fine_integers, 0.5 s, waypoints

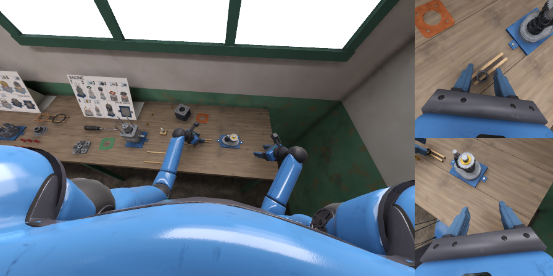R 461 -275 126, 44 37 -82, 65 -76 0, 66. L 561 94 41, 40 -43 -81, -73 -68 0, 48. Base. Head 5 60. Camera 96 6 860, 50 4 -87, 9 -100 0
46058,-27479,12566,-26431,-9702,-8355,6616,56072,9350,4114,25404,-11081,8261,4761,0,0,0,861,10474

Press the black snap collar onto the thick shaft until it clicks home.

46071,-27488,12557,-26431,-9701,-8353,6616,56108,9289,2932,25410,-11080,8256,4761,22,0,0,861,10451
